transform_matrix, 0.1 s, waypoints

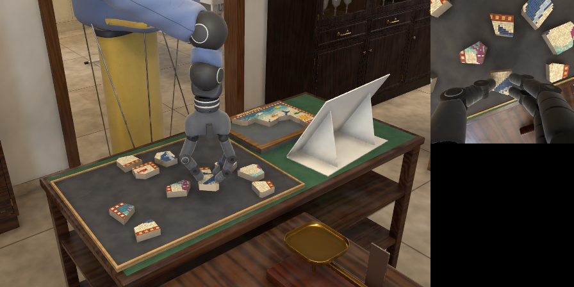R 809 -700 92, 0 -1 -100, 74 67 -1, 25, tips 0 -24 177, 15 22 178, -15 24 178. Camera 1422 -1536 710, -51 73 -46, 82 57 -2
matrix: -0.669 0.744 -0.002 0.809 0.744 0.669 -0.007 -0.700 -0.004 -0.007 -1.000 0.092; gripper: 0.025; thumb: 0.000 -0.024 0.177; index: 0.015 0.022 0.178; middle: -0.015 0.024 0.178

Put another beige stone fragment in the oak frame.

matrix: -0.850 0.526 -0.008 0.803 0.526 0.850 -0.001 -0.661 0.006 -0.005 -1.000 0.092; gripper: 0.010; thumb: 0.000 -0.011 0.172; index: 0.015 0.012 0.175; middle: -0.015 0.013 0.175
